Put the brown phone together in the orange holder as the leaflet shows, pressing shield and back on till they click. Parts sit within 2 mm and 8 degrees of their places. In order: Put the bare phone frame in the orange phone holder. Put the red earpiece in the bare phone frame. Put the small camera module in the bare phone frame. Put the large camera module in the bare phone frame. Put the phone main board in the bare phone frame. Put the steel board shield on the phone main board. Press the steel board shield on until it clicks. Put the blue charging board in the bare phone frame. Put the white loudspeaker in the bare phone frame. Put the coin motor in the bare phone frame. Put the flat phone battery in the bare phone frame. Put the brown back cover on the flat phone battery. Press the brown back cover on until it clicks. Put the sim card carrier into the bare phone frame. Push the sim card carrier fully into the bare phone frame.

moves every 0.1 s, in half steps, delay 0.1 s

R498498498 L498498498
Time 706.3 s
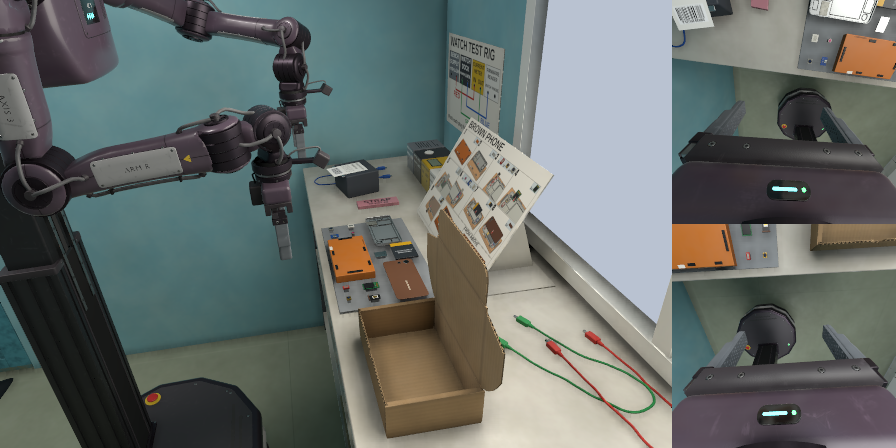C528 R469604443500600500516500401110e382557422 L471599550500600500516500401110e409515586

R494500497 L497492493
R488500498 L496484487
R478500496 L494470477e516478501
R467498492 L492454464500502500500e524462502
R459498491 L490442454e532448501
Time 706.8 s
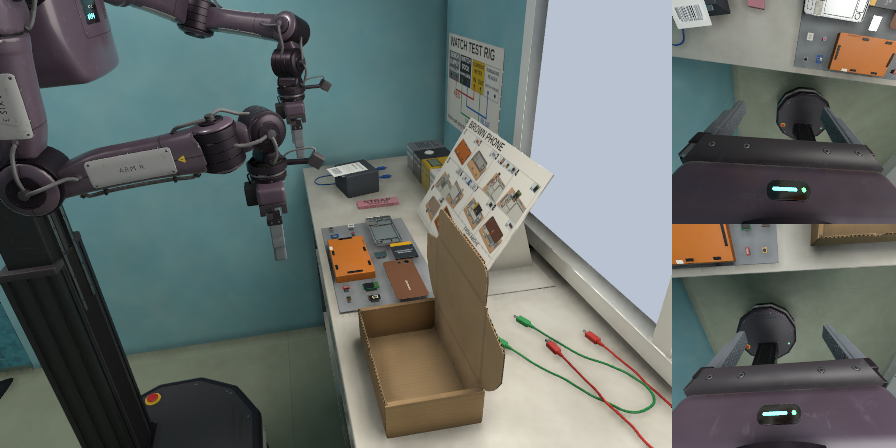C528 R466604443500600500516500401110e380557421 L470594547500600500516500401110e410513586

R455500490 L487436447500502500500e539436499
R453500490 L487432445e540434493
R451498492 L489432445500502500500e539434486
R451500492 L489432445e538432482
R453500492 L487432447500502502500e536432478
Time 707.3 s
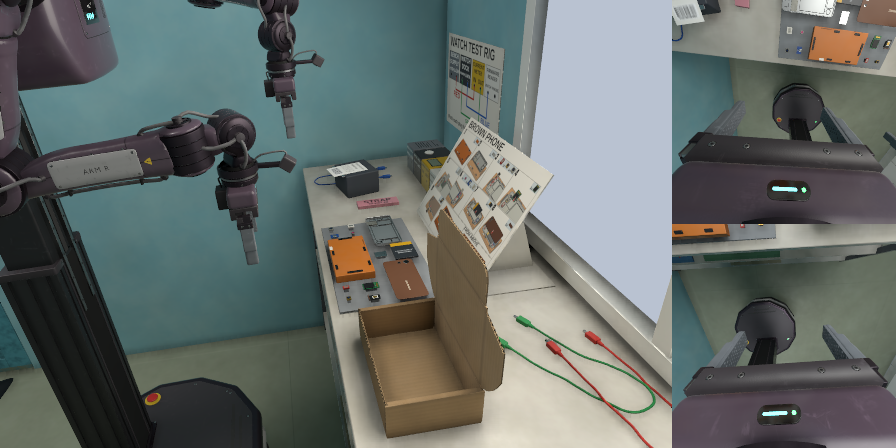C528 R454604440500600500516500401110e368554418 L468576532501600500514500401110e419496586

R455500492 L488436449e533438475
R459500493 L490442454500502500500e526448478
R466500494 L490454462500502500500e520458479
R476500496 L494468475e513468486
R486498498 L496482487
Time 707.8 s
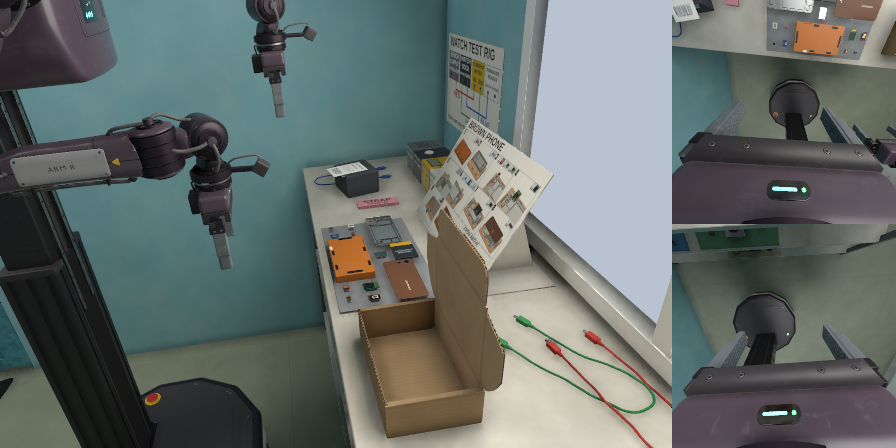C528 R443604438500600500516500401110e357550414 L465561520500600500513500401110e426480581

hold
hold
hold
R498500500
hold
L496498497
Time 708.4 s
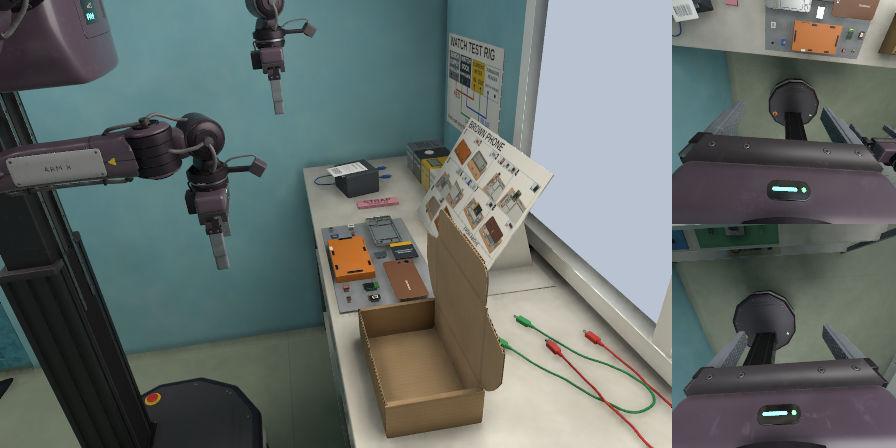C528 R442604438500600500516500401110e356549414 L465560520500600500513500401110e427478580

R496500497 L496498497
L496498497
hold
hold
B501499500
B507494500
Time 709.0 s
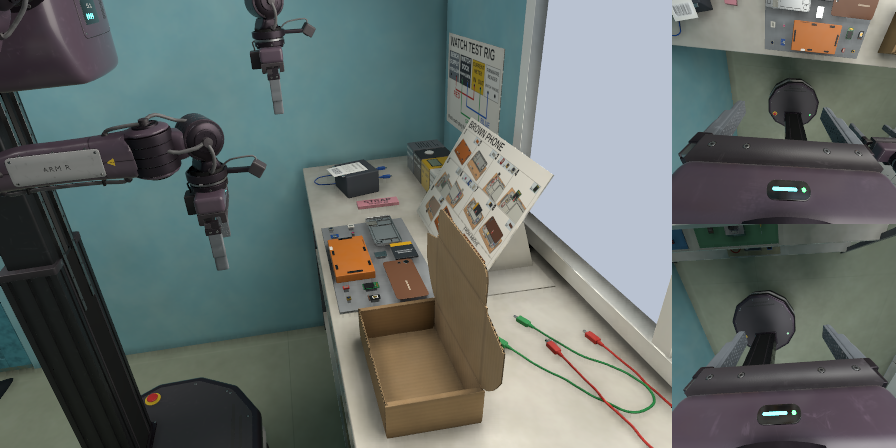C528 R442604438500600500516500401110e356549414 L465560519500600500513500401110e427478580

L498498498 B518485500
B529475500
B537468500
B542464500
B543464500
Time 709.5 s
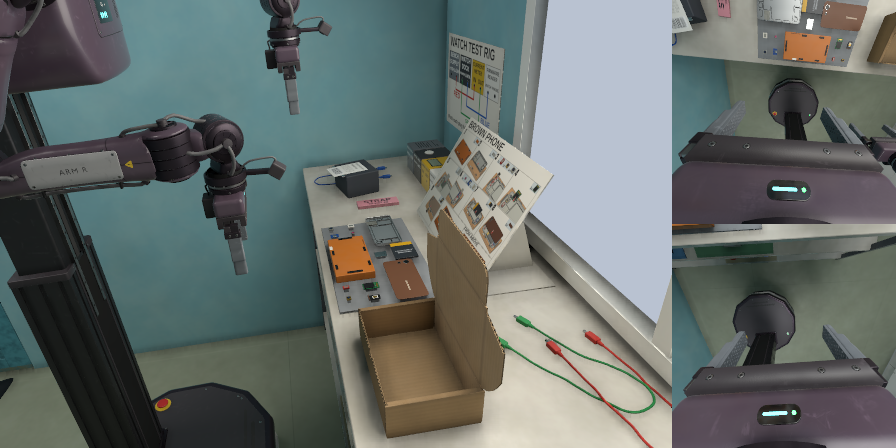C528 R454604431500600500516500401110e369549407 L477559512500600500513500401110e441478571

B540466500
B533472500
B524480500
B512489500
hold
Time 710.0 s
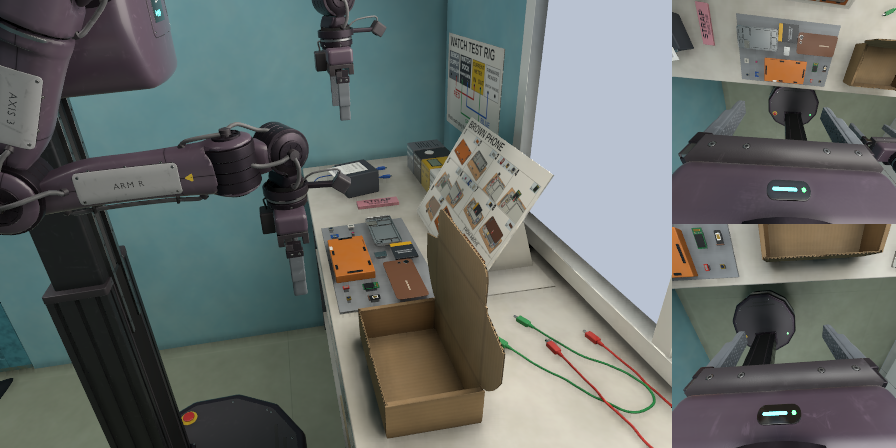C528 R478605416499600500516500401110e391549393 L501560497499600500513500401110e462478559

hold
hold
R502500500
hold
hold
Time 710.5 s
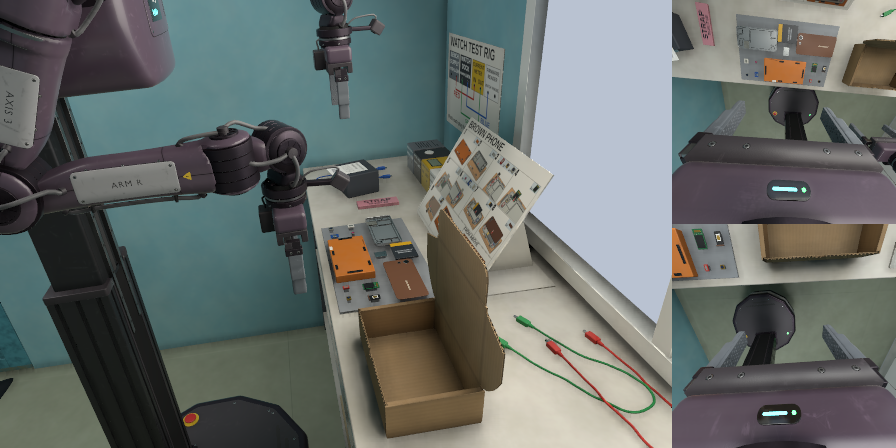C528 R477604417500600500516500401110e392549392 L500559498500600500513500401110e463478558

hold
hold
hold
hold
R500502500 L498502500
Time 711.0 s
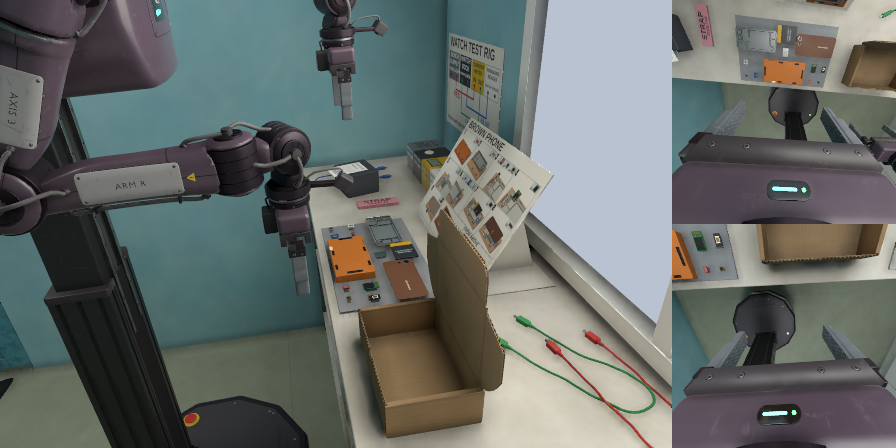C528 R478604416500600500516500401110e392549392 L501559497500600500513500401110e463478557

R500510498e506512503 L500510498e502510498
R500520498e504524503 L500520498e502522498
R498528500e502534502 L498528500e500532498
R496536499e502540502 L496536499e500538500
R496546499e504544501 L496544499e502544498
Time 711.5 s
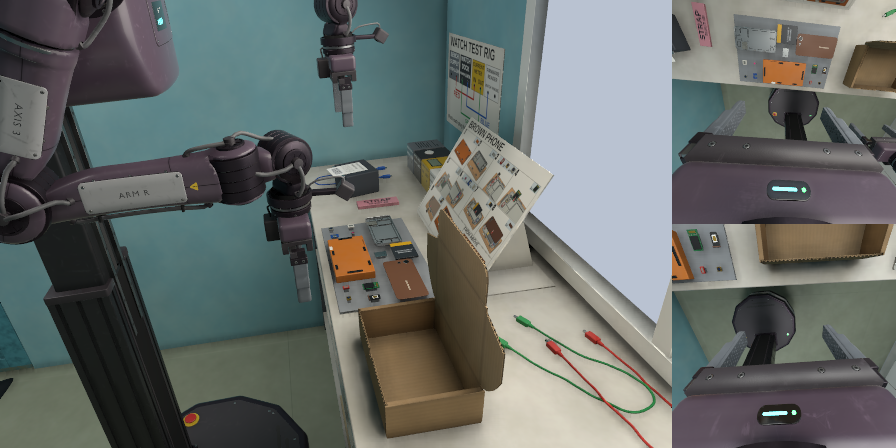C528 R479609416500600500516500401110e392554392 L502564497500600500513500401110e463482557

R498552500e505544497 L498552500e502548498
R498546500e504542499 L498548500e502546498
R498540500e504542501 L498540500e500542498
R498538500e504542503 L498536500e500540498
R498540500e504542501 L498538500e502540498
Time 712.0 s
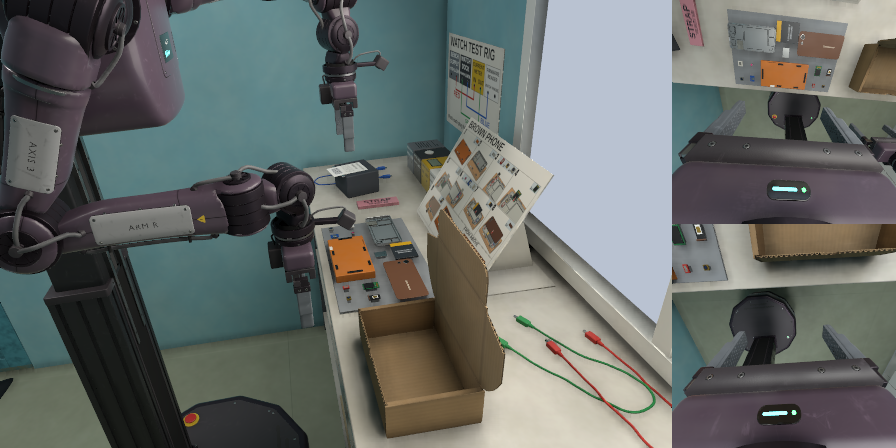C528 R478622416500600500516500401110e392565391 L501577497500600500513500401110e464494557

R498538500e504542503 L498538500e502540498
R498538500e504542503 L498538498e502540498
R500536498e504542503 L498536498e500540498
R500538498e504542501 L498538500e500540498
R498540500e504542501 L498540500e500542500
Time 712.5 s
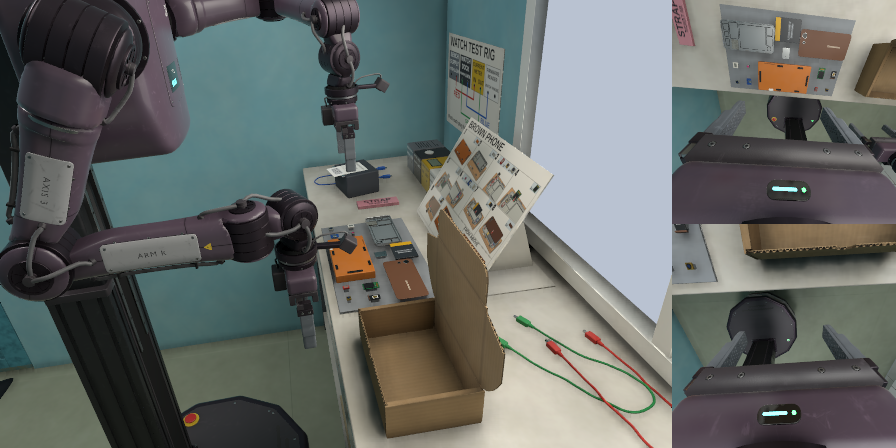C528 R478633416500600500516500401110e392576391 L501588497500600500513500401110e464506557

R498542500e504542501 L496540499e500542498
R498540500e504542501 L496540499e500540498
R498538500e502542502 L498538500e500540498
R498538500e502542502 L498538500e500540498
R498538500e502542502 L498538500e500540498
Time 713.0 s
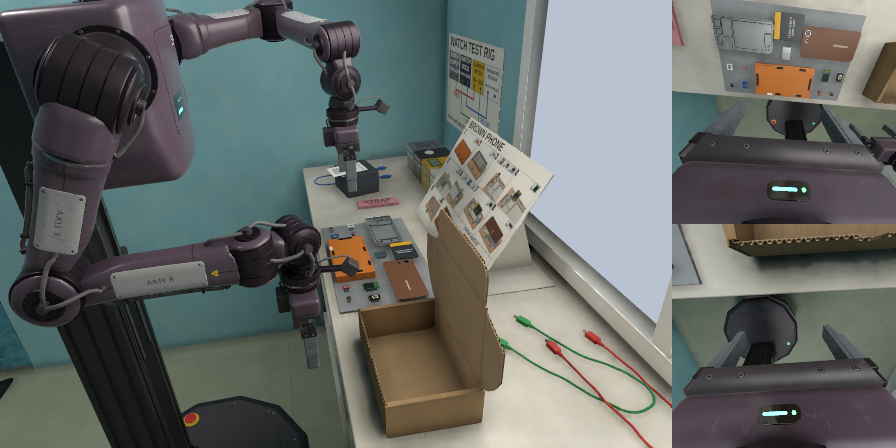C528 R478644416500600500516500401110e392588391 L501600497500600500513500401110e464517557

R498540500e504542503 L498538500e502542498
R498538500e504542503 L498538500e502542498
R498536500e502542502 L498536500e500540498
R498530500e501542506 L498530500e500536498
R498520500e501534506 L498520498e500526498
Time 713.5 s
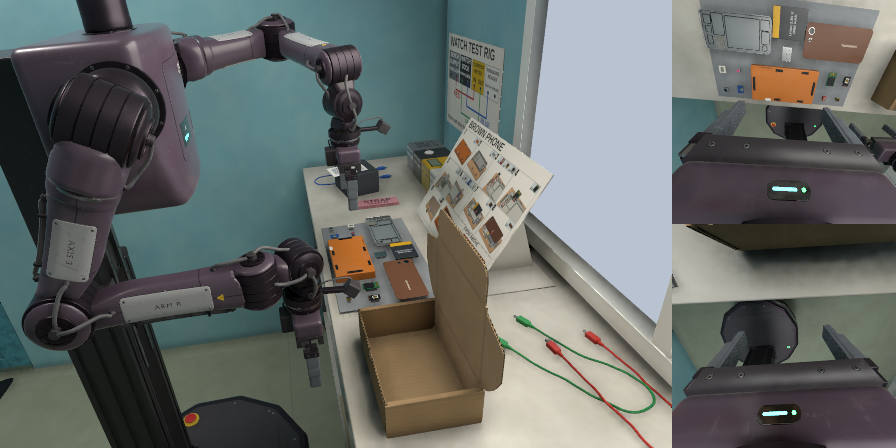C528 R478655416500600500516500401110e392599391 L501610497500600500513500401110e463528557

R498510500e503518505 L498510500e500514498
Re504504503
hold
hold
hold
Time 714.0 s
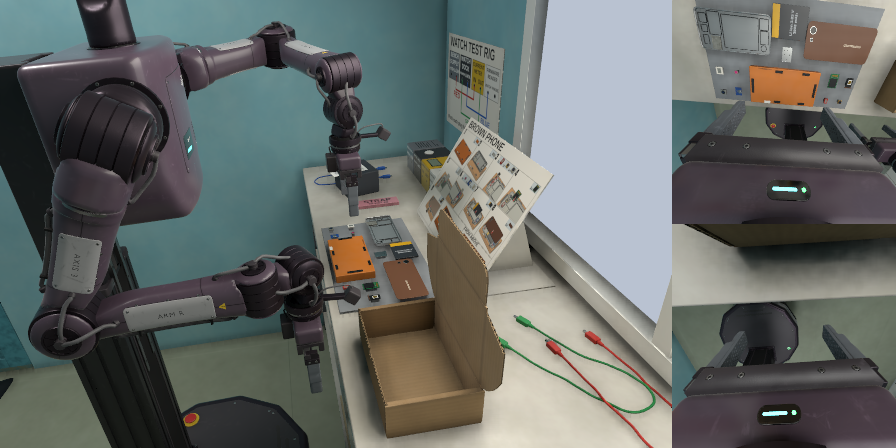C528 R478658416500600500516500401110e392603392 L501613497500600500513500401110e463532558

hold
L498500500500502500500
L500502502500506500500e500492500
L505508509500512500500e501480496
L508512514500520500495e498474498
L511516518500526500500e498476498
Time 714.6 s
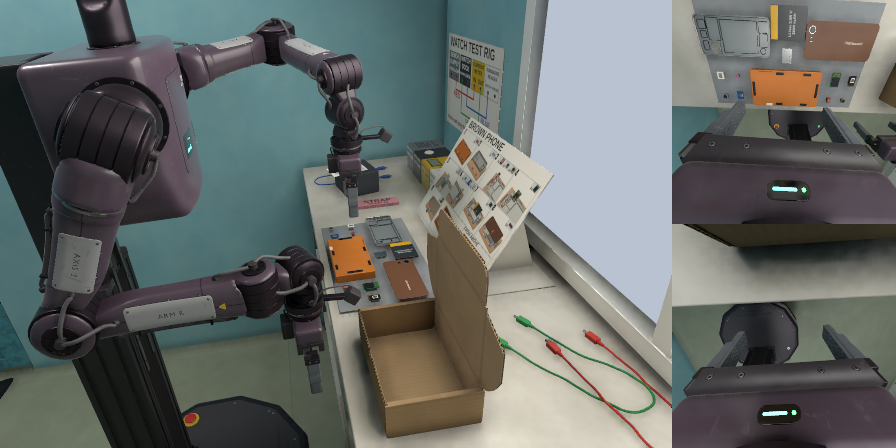C528 R478658416500600500516500401110e392603392 L502615499500600500506500400110e463529557

L512518522500530498493e496478501
L512518524500534498500e499478496
L514520525500536500497e498480498
L514520523500534500500e501488496
L514520523500534500500
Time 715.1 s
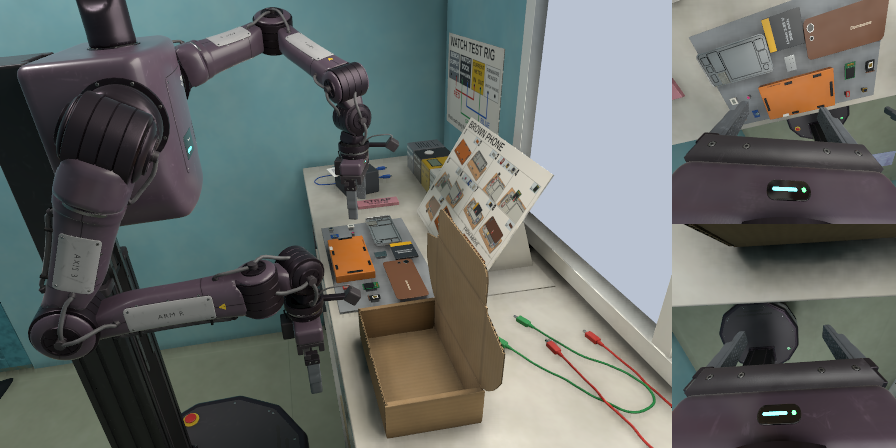C528 R478658416500600500516500401110e392603392 L506620505500600500475500403100e462523557

L516520525500536500500
L514522525500536500495
L514522525500534498500
L514520525500534498500
L514520525500534500500
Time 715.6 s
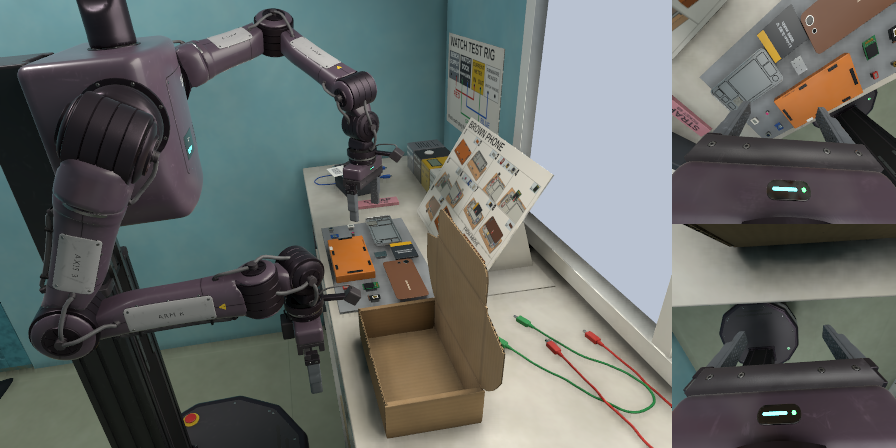C528 R478658416500600500516500401110e392603392 L511627512500600500444500417095e462524557

L514522525500534500495
L514522523500536498500
L514520523500536498497e508500491
L514518525500534500500
L514518525500534500500
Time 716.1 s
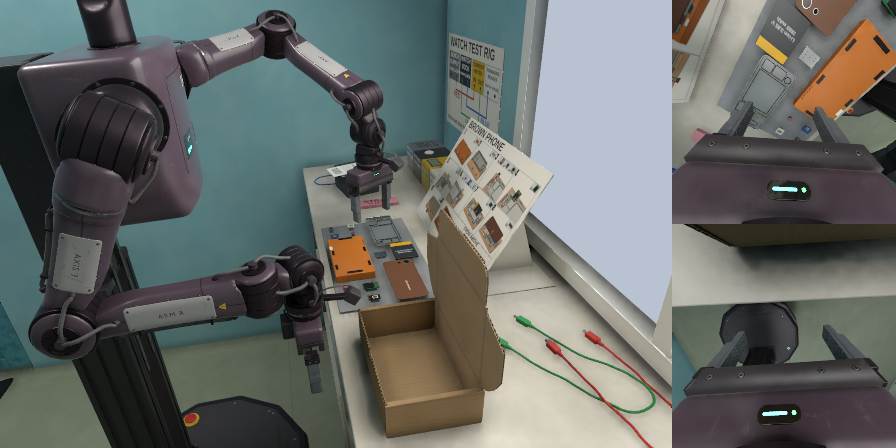C528 R478658416500600500516500401110e392603392 L516633519500600500419500441087e463525557

L514522525500534500500e504518499
L514522523500536498493e504522499
L514520525500534498500e502524502
L514518525500532500500e504524499
L511522520502530500500e507520495
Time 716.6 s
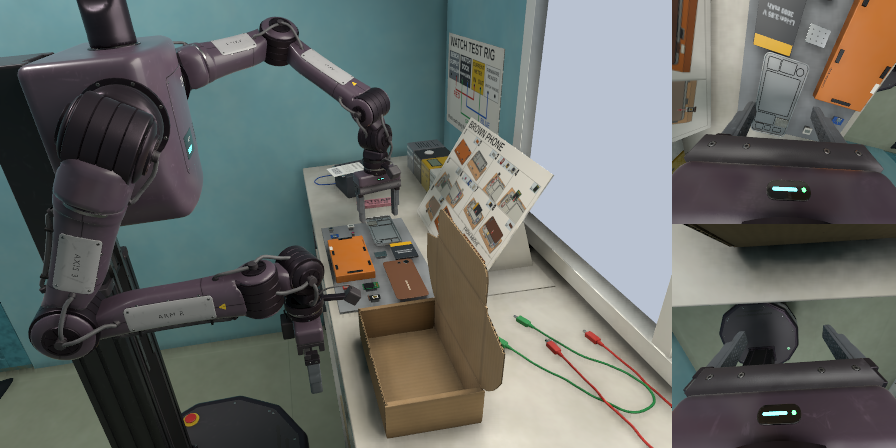C528 R478658416500600500516500401110e392603392 L520639526500600500404500471080e464529556

L509524516502526498500
L506526511500516500500
L503526505500508500500
L498520500e504524499
L498508500e499522504
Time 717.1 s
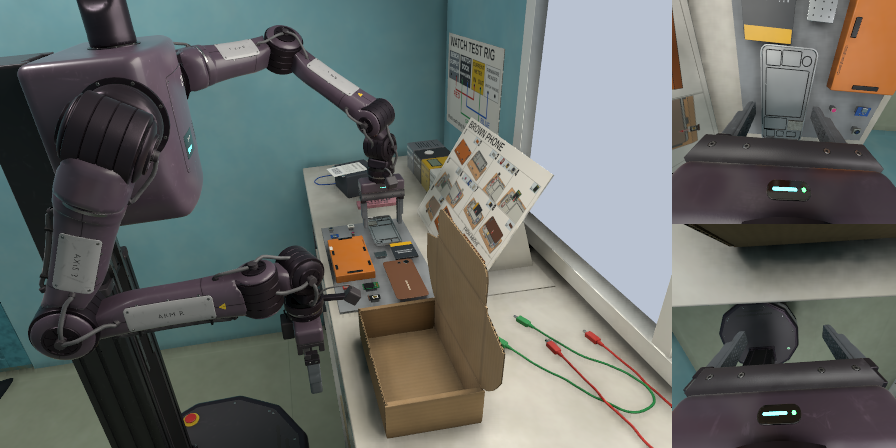C528 R478658416500600500516500401110e392603392 L522646530499600500401500488080e466533555

hold
hold
hold
hold
L498502498
L498504498
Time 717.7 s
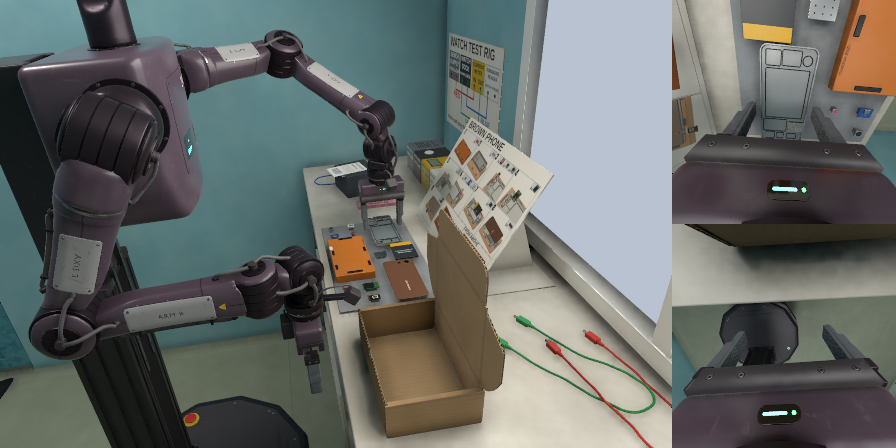C528 R478658416500600500516500401110e392603392 L522647530500600500401500487080e465536555

L498508498
L498508498
L496506497
L498504498
hold
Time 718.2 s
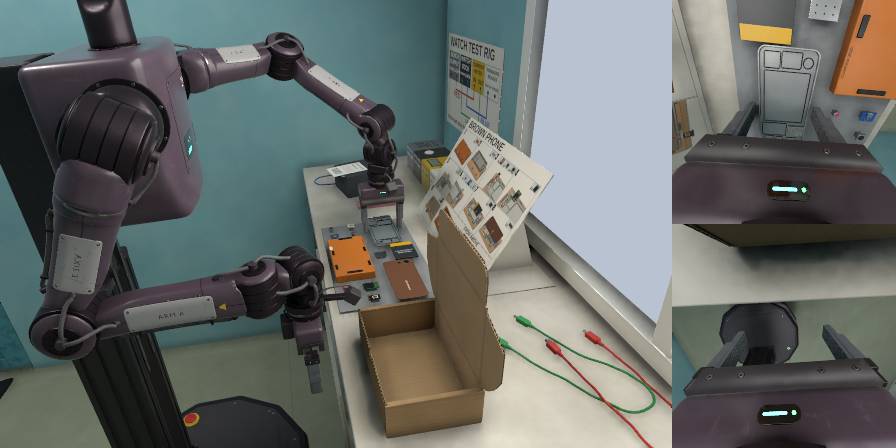C528 R478658416500600500516500401110e392603392 L522649529500600500401500487080e466537555

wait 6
L498498500500500500488
hold
hold
hold
hold
hold
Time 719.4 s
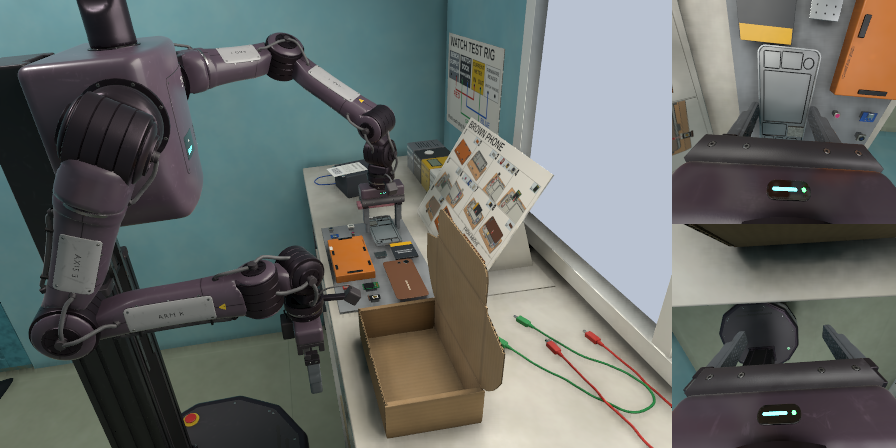C528 R478658416500600500516500401110e392603392 L522649529500600500401500487071e466538555

hold
L498498500500500500497
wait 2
L498490500
L496480497
L490466486
L477460470
L459470446
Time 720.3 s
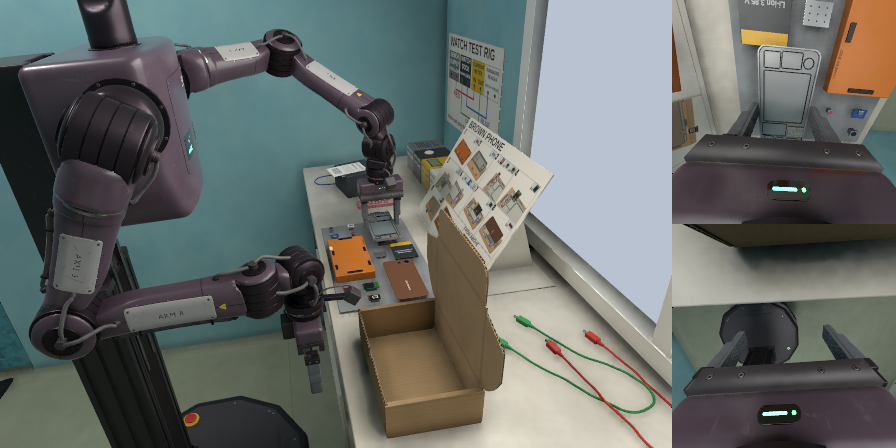C528 R478658416500600500516500401110e392603392 L521644528500600500401500487071e465535556

L444488423
L438498414e507498493
L438500414
L442500423
L448502434
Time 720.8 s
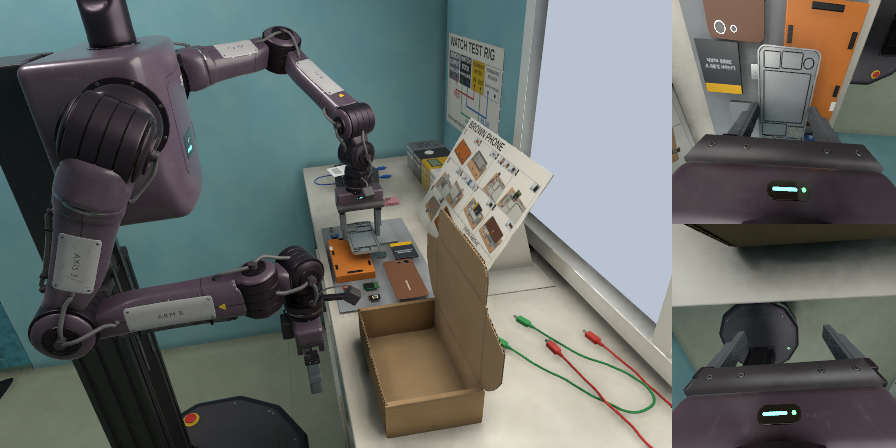C528 R478658416500600500516500401110e392603392 L506642507500600500401500487071e465534556

L465508453
L480516474
L490514488
L496508497
hold
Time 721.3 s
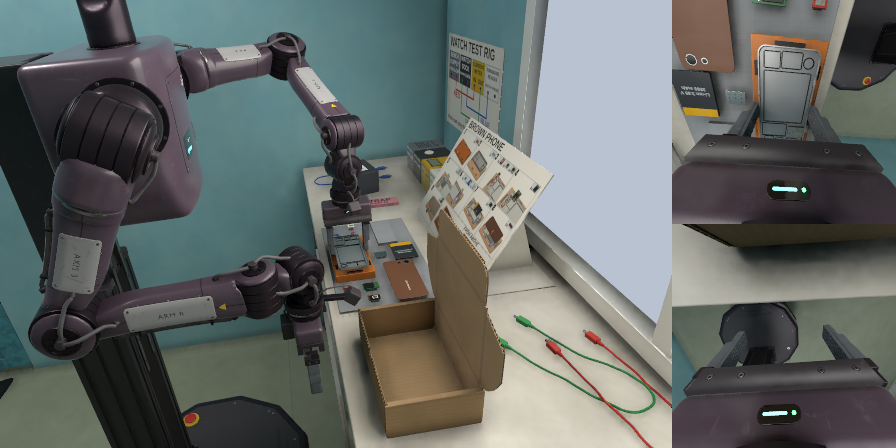C528 R478658416500600500516500401110e392603392 L499645498500600500401500487071e468537552

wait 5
L498498502
hold
hold
hold
hold
L498502500
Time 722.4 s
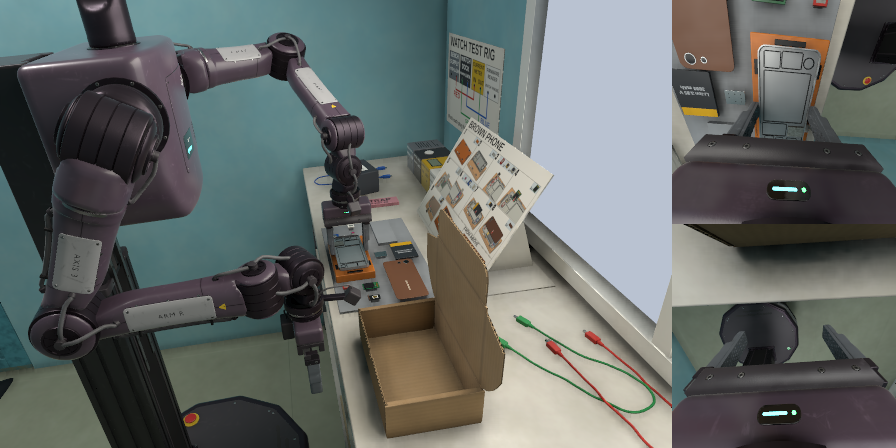C528 R478658416500600500516500401110e392603392 L499645498500600500401500487071e468537552

hold
L498502500
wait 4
L498500500
hold
hold
L498500500498500498505
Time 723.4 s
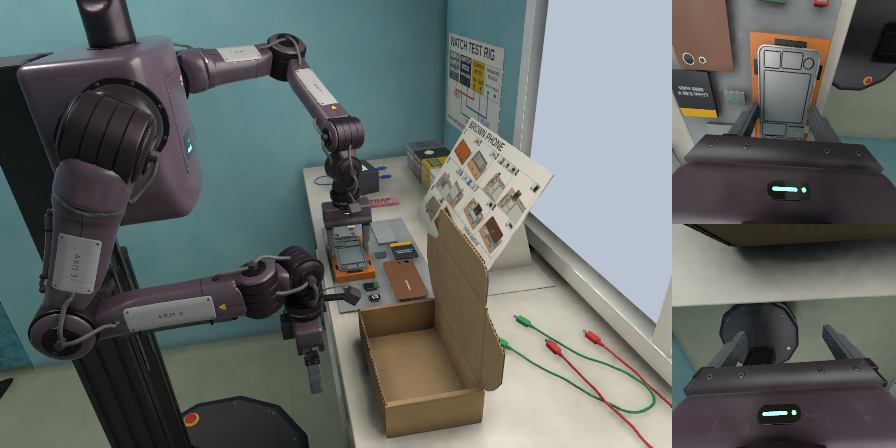C528 R478658416500600500516500401110e392603392 L499646498500600500401500487071e468538552

hold
L498500500500500500500
hold
hold
hold
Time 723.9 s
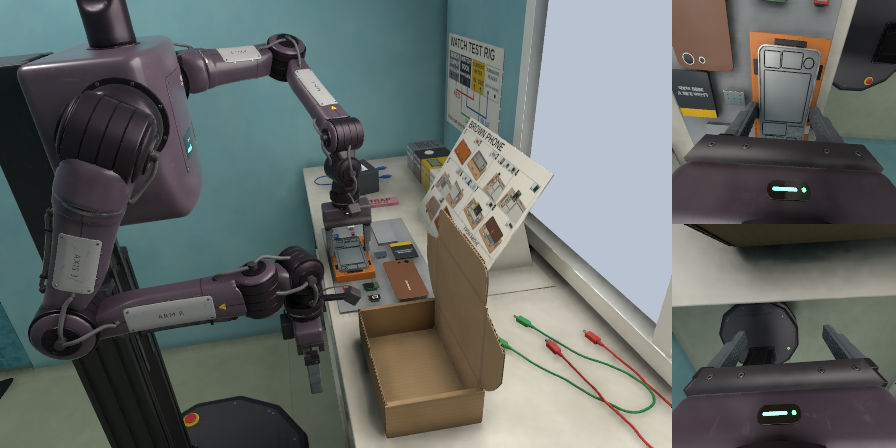C528 R478658416500600500516500401110e392603392 L499646498500600500401500487076e468538552

L498498500
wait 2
L498490500
L498484498
L501488482
L503496470e516500476
L502498478e516498478
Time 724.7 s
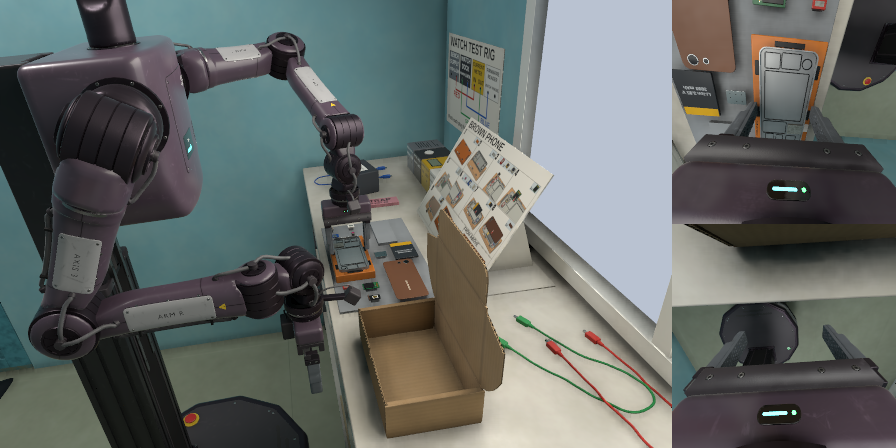C528 R478658416500600500516500401110e392603392 L499644497500600500401500487076e468537552

L499498492
hold
L498498500500500500460
L498500500500500500460
L498500500500500500460
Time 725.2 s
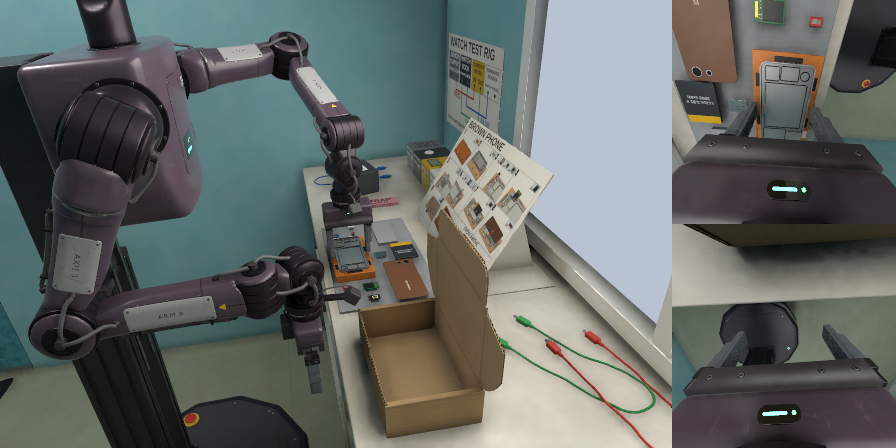C528 R478658416500600500516500401110e392603392 L499644494500600500401500487076e470536549

L498498500500500500460
L498498500500500500469
hold
hold
hold
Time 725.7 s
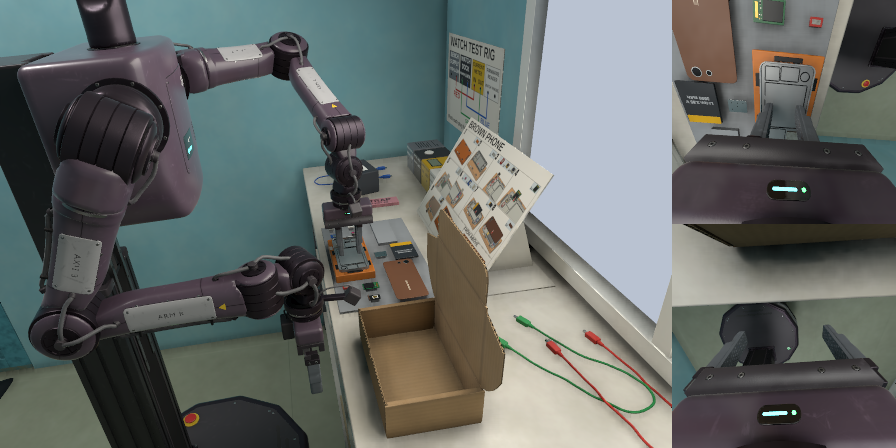C528 R478658416500600500516500401110e392603392 L499644494500600500401500487026e470537549

L498500500
L498506500
L498510500
L498510500
L498506500
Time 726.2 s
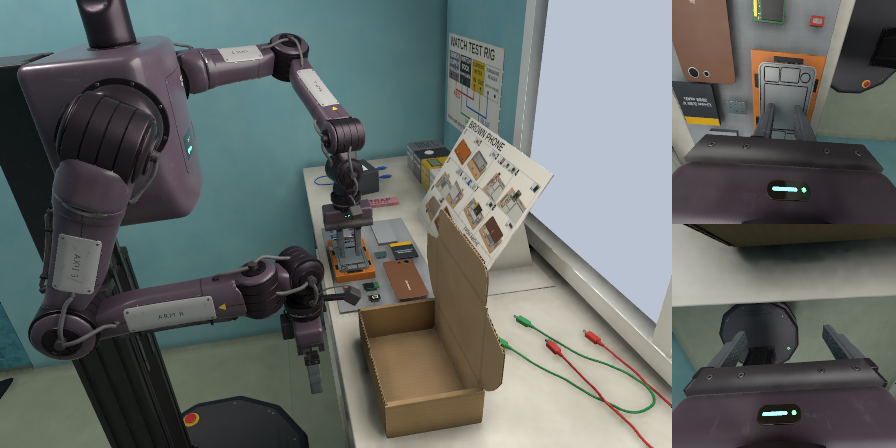C528 R478658416500600500516500401110e392603392 L499646494500600500401500487026e470537549

L498502500
hold
hold
L498494500
L498488498
L498476487
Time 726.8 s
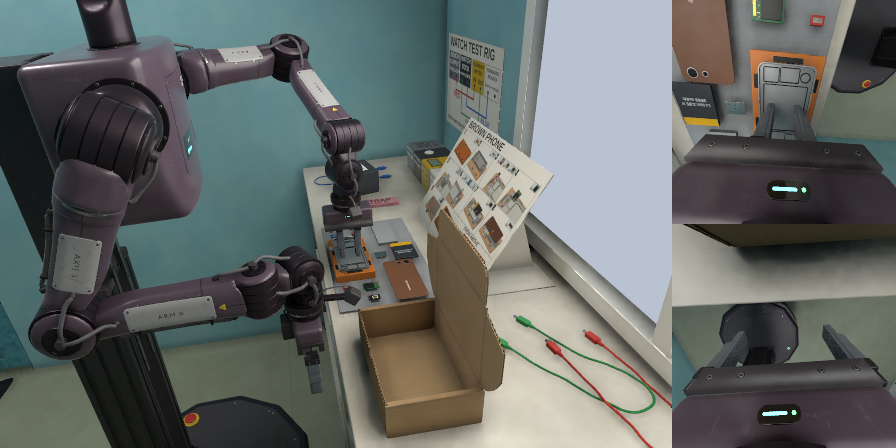C528 R478658416500600500516500401110e392603392 L499646494500600500401500487026e470538549

L495468473500502500500
L491476446
L489490423500502500497
L489498411500502500500e534506431
L488502415500502500500
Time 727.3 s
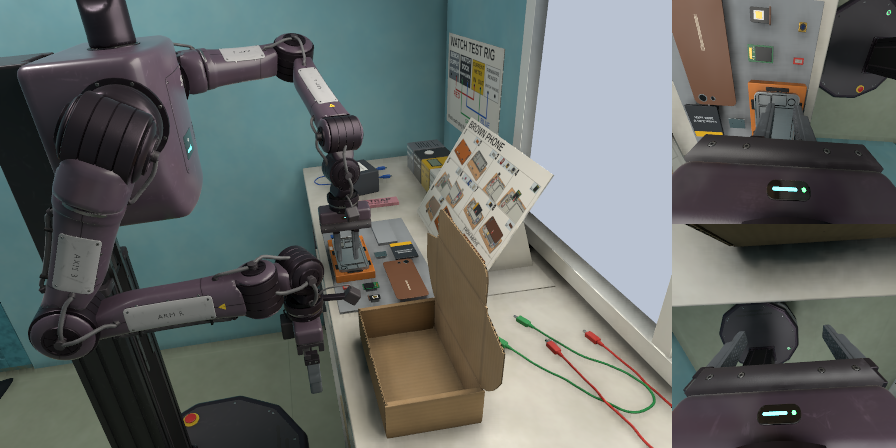C528 R478658416500600500516500401110e392603392 L498641480500600500401500489026e474537543

L488512431500502500500
L490522450
L496526475
L497526493
L498516502
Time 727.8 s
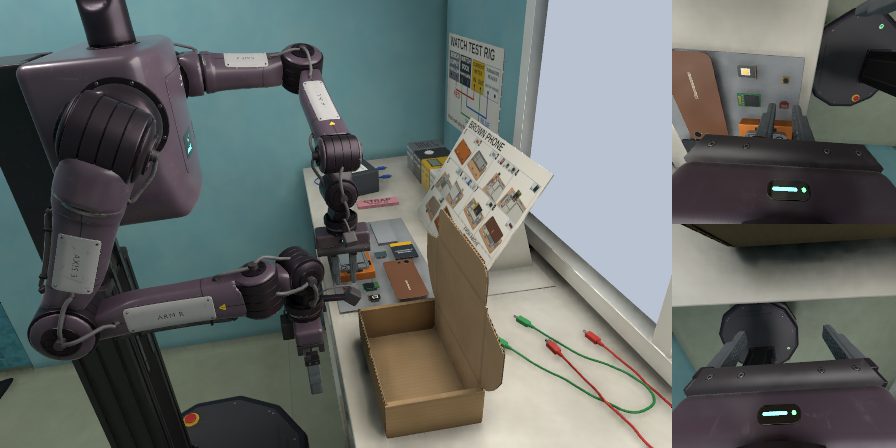C528 R478658416500600500516500401110e392603392 L496646466500600500401500490023e479541528

L498506502
hold
hold
L498502500
L498504500500498500500
L498506502500496500500
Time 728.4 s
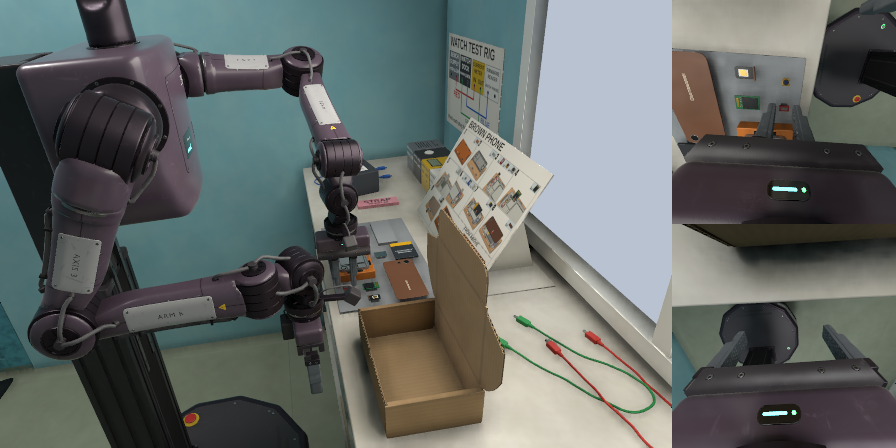C528 R478658416500600500516500401110e392603392 L496648466500600500401500490023e479543528

L498506502500496498500
L498504502500496498500
L498502500
hold
hold
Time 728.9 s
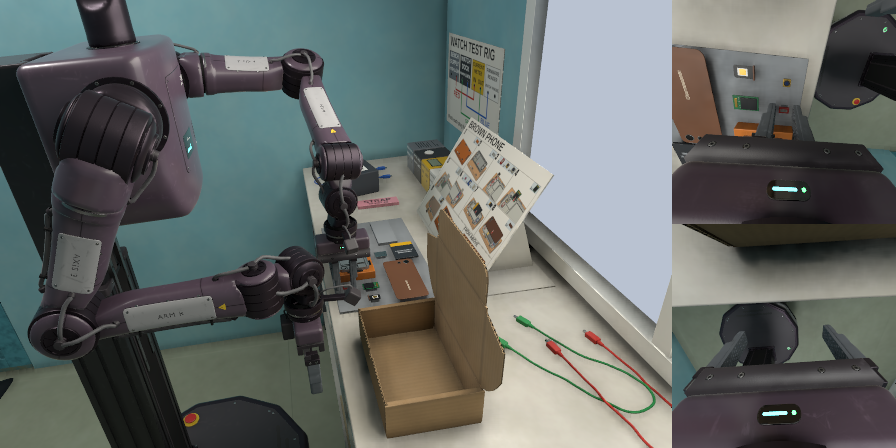C528 R478658416500600500516500401110e392603392 L496649466500600500401500486023e479544528

hold
L498498502500500500489
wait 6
L498500500500500500497
hold
hold
hold
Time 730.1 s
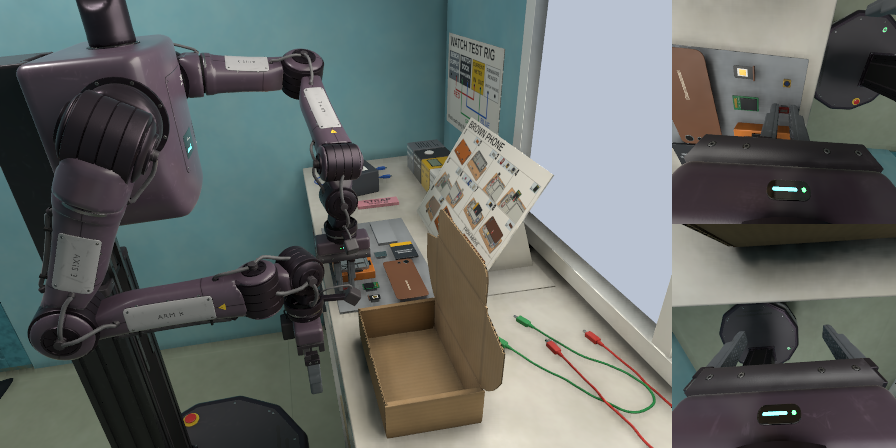C528 R478658416500600500516500401110e392603392 L496649466500600500401500487014e479544528

L498492502
L500482502
L499464508
L496452522
L494464556
L493486586e473476573
